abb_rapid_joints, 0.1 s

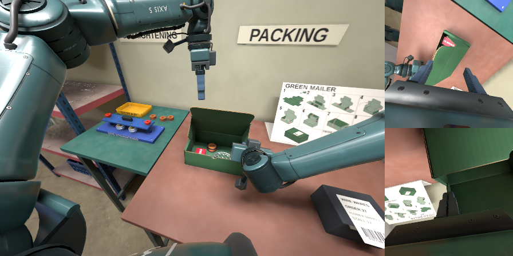R joints 118 13 -133 124 -150 76 132, 502 -58 122, 90 4 -44, -4 100 1, 2. L joints 127 21 -111 67 -51 96 -32, 516 123 303, -3 -9 -100, 96 27 -6, 75. Torso joints 329. Base. Camera 113 26 453, 77 24 -59, 30 -95 0
T_ROB_R: MoveAbsJ [118.4,13.4,-132.6,124.4,-149.9,75.7,132.0], vmax, fine, tool0;
T_ROB_R: g_MoveTo 1.8;
T_ROB_L: MoveAbsJ [126.8,21.4,-110.8,66.8,-51.5,96.4,-31.8], vmax, fine, tool0;
T_ROB_L: g_MoveTo 74.6;
Set_torso [329.2];
Set_base [0.0,0.0,0.0];

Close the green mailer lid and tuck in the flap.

T_ROB_R: MoveAbsJ [118.3,13.5,-132.5,124.3,-149.6,75.5,132.0], vmax, fine, tool0;
T_ROB_R: g_MoveTo 0.1;
T_ROB_L: MoveAbsJ [121.9,7.2,-109.7,49.5,-50.6,103.3,-41.1], vmax, fine, tool0;
Set_torso [330.3];
Set_base [0.1,0.0,0.0];
